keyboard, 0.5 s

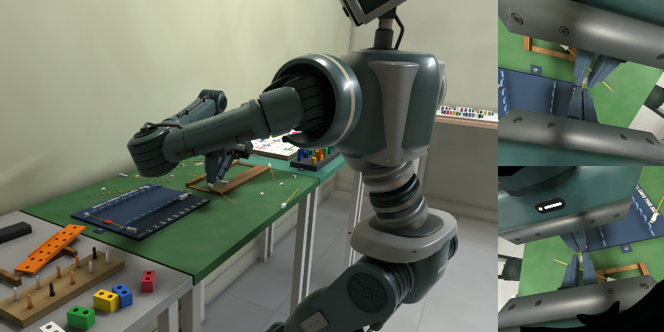R -71 375 1098, -35 69 -64, -87 1 49, 9. L -88 379 1069, 0 100 0, 87 0 -50, 1. Base. Camera 446, 1 30 95, 100 -4 0

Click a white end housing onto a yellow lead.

R> x9 L> z11
